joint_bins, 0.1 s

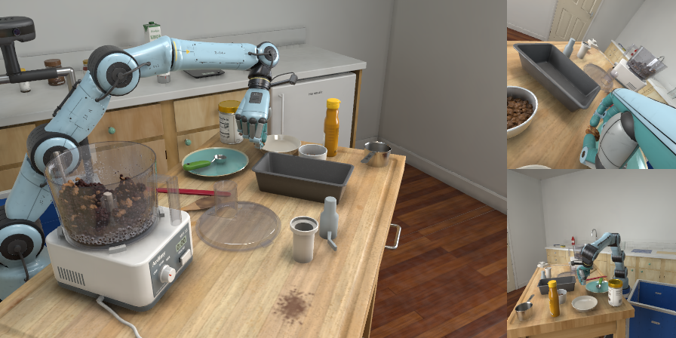R joints -93 34 1 64 -27 107 131, 321 676 68, 0 0 -100, 76 -66 0, 8, tips 21 37 128, 22 72 130, 7 53 77, -12 50 68, -26 49 62. Camera 1378 110 592, -80 41 -45, 46 89 -1

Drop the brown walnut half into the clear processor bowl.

130 123 127 131 126 129 123 0 128 128 128 128 128 128 128 128 128 128 128 128 128 128 128
